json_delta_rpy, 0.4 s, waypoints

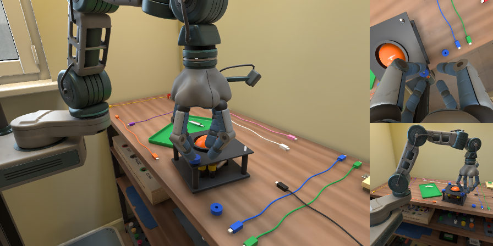R 334 -471 129, 0 0 -100, -97 -24 0, 40, tips 0 -29 157, 29 0 158, 0 30 157, -30 0 158. Base. Camera 95 -787 345, 50 78 -38, 83 -55 -3

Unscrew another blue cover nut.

{"arm": {"position": {"x": 2.0, "y": 15.8, "z": -2.8}, "rotation": {"roll": 0.0, "pitch": 0.0, "yaw": -34.1}, "index": {"index_x": -0.1, "index_y": 0.0, "index_z": 0.0}, "middle": {"middle_x": 0.0, "middle_y": 0.1, "middle_z": 0.0}, "ring": {"ring_x": -0.6, "ring_y": 0.0, "ring_z": 0.0}}}
